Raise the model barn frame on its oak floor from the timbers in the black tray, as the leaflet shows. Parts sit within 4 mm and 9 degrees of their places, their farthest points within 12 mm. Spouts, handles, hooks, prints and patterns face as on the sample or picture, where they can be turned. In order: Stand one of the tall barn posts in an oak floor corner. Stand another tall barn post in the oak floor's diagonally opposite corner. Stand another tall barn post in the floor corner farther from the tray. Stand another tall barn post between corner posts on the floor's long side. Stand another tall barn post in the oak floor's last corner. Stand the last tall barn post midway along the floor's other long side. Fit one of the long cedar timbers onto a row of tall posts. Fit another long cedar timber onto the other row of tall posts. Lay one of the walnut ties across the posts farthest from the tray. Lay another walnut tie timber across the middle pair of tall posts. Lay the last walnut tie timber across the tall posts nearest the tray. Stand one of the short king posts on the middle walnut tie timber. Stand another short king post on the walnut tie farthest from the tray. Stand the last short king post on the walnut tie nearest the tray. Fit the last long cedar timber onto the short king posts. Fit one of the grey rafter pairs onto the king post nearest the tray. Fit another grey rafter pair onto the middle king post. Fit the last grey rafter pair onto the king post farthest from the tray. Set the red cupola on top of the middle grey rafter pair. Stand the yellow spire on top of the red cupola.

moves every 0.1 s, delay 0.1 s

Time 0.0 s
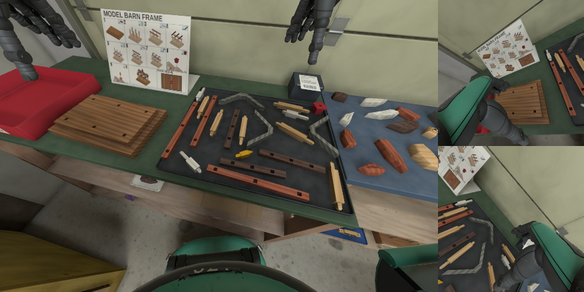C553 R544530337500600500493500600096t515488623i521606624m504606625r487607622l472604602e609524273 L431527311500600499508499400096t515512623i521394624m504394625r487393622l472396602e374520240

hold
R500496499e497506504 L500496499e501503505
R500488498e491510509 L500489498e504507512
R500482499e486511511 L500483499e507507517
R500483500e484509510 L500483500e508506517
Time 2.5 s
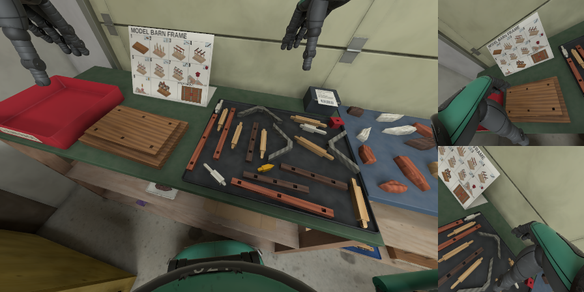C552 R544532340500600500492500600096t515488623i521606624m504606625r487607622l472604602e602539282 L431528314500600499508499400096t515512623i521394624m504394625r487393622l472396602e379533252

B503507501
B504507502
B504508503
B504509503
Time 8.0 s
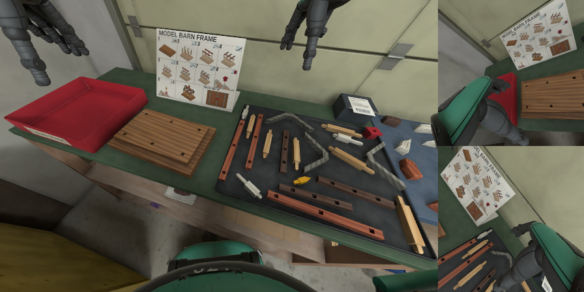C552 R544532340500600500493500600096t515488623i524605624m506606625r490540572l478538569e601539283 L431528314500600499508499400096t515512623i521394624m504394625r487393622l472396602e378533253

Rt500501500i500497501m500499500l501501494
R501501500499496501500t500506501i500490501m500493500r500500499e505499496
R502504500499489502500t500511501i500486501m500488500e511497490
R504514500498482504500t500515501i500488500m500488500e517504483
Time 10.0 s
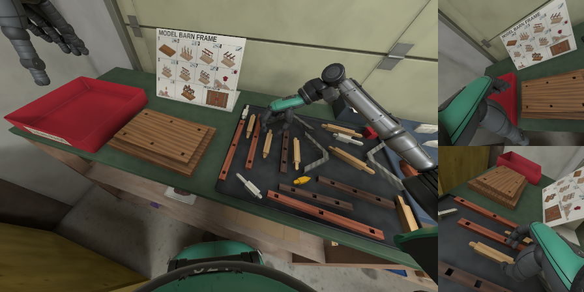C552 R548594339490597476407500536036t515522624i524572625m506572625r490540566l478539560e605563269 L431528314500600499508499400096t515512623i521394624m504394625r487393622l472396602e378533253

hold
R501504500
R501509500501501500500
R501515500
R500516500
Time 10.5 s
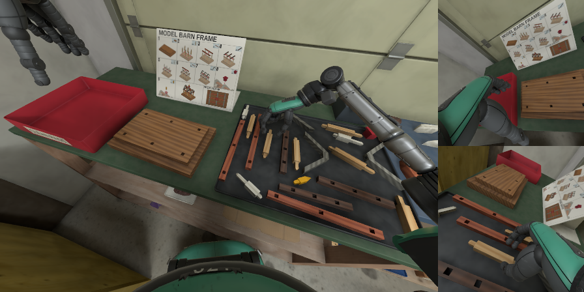C552 R548596339490597476407500537036t515522624i524572625m506572625r490540566l478539560e605564268 L431528314500600499508499400096t515512623i521394624m504394625r487393622l472396602e378533253

R500515500
R500513500
R500510500
R500507500
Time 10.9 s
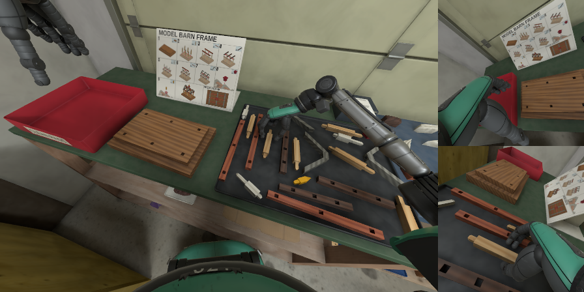C552 R548602339490597476407500537036t515522624i524572625m506572625r490540566l478539560e604566267 L431528314500600499508499400096t515512623i521394624m504394625r487393622l472396602e378533253

R500504500
hold
Rm500500501
hold
R500501499
R502498499
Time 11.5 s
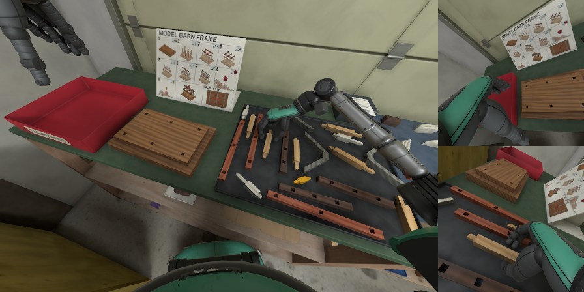C552 R548603340490597477407499537036t515522624i524572625m506572625r490540566l478539560e604566267 L431528314500600499508499400096t515512623i521394624m504394625r487393622l472396602e378533253

R503496498
R506496497
R507498497
R506501498
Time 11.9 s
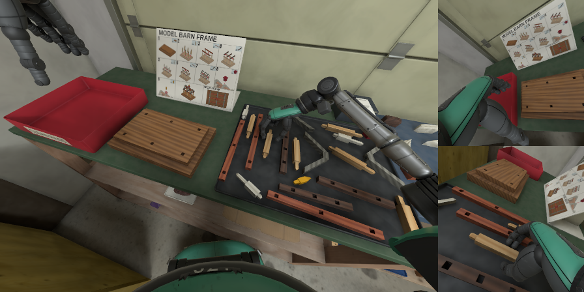C552 R550602339490597477407500537036t515522624i524572625m506572626r490540566l478539560e605566266 L431528314500600499508499400096t515512623i521394624m504394625r487393622l472396602e378533253

R503502499
R500503500
R499503500
R498502500
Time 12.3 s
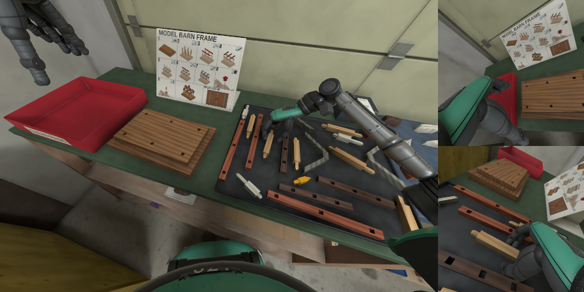C552 R551603338490597477407500537036t515522624i524572625m506572626r490540566l478539560e606566265 L431528314500600499508499400096t515512623i521394624m504394625r487393622l472396602e378533253

hold
hold
hold
R500500500t501513501i498495501m498493501
Rt501511501
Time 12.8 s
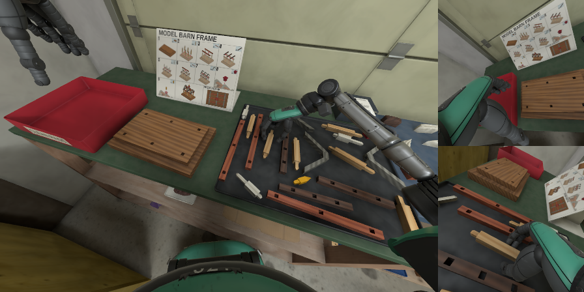C552 R551604338490597477407500537036t515522624i524572625m506572626r490540566l478539560e605566266 L431528314500600499508499400096t515512623i521394624m504394625r487393622l472396602e378533253

Rt501513500i498495500m498493500
Rt501509499i499494500m499492498
Ri499494500m500494499
Rt501512498m500491498
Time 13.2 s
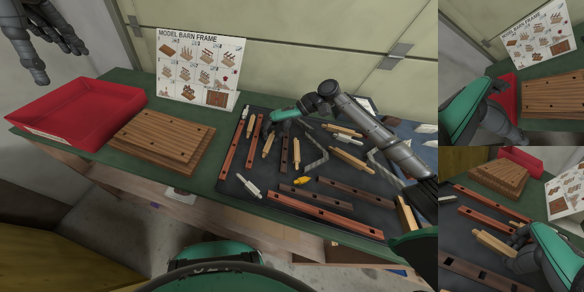C552 R551604339490597477407500537017t516534625i522567626m504564626r490540566l478539560e605566266 L431528314500600499508499400096t515512623i521394624m504394625r487393622l472396602e378533253

Rt501518495i500494500m501491498
Rt501523493i500493499m501490496
Rt500524492i500493499m501488495
Rt498524492
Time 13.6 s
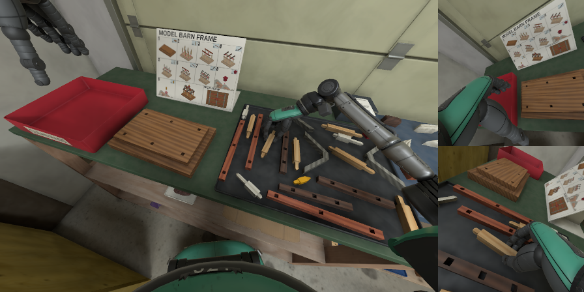C552 R551604339490597477407500537015t517536626i522566628m504564627r490540566l478539560e605566266 L431528314500600499508499400096t515512623i521394624m504394625r487393622l472396602e378533253

Rt497523492
hold
R500499500
R500494500
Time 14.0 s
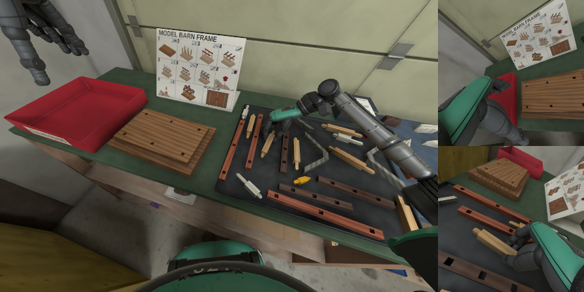C552 R551604339490597477407500537014t516536626i522567628m504564627r490540566l478539560e605566266 L431528314500600499508499400096t515512623i521394624m504394625r487393622l472396602e378533253

R500486500
R500476500
R497470499502500499500e504488503
R484467499510499495500
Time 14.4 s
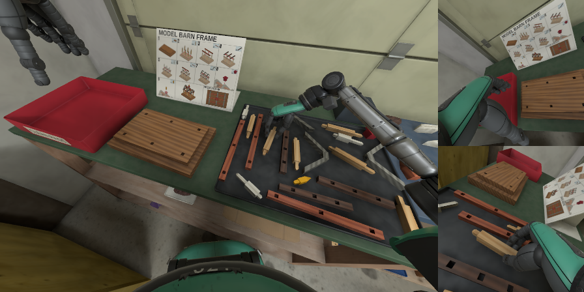C552 R551597338490597477407500537015t516536626i522567628m504564627r490540566l478539560e606565266 L431528314500600499508499400096t515512623i521394624m504394625r487393622l472396602e378533253

R468466498518498491500
R456468496524498489500
R453470496526498488500
R452472497527497488500
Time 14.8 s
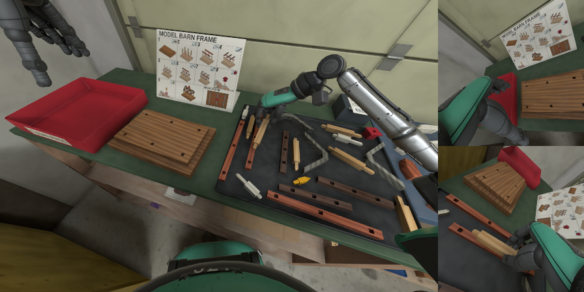C552 R538585339504600503406502535015t516536626i522567628m504564627r490540566l478539560e607561268 L431528314500600499508499400096t515512623i521394624m504394625r487393622l472396602e378534253

R452475497527497488500
R452477497527497488500
R453479497528497488500
R453481497528497488500
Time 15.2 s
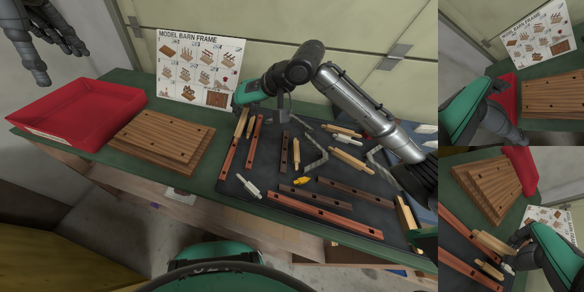C552 R519574339520590540406506533015t516536626i522567628m504564627r490540566l478539560e600561275 L431528314500600499508499400096t515512623i521394624m504394625r487393622l472396602e378533253

R453484497528498488500
R453488498528498488500
R453492498528497487500
R453498498527497487500
